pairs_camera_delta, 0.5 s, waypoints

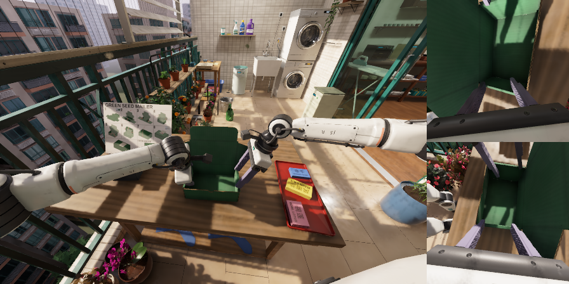R 102 137 572, -37 71 59, 8 -61 79, 75. L -98 135 600, 2 44 90, 14 89 -43, 70. Base. Head -18 38. Camera 1367, 0 -79 -61

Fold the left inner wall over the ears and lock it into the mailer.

R: position x=+4 y=+17 z=+10 rotation rx=+0.1 ry=+1.0 rz=-1.7 grip=+1 | L: position x=-10 y=+5 z=+8 rotation rx=-1.0 ry=-1.0 rz=+0.4 grip=-1 | base forward=+0 left=+0 turn_left=+0.0 | head pan=+0.1 tilt=+0.0
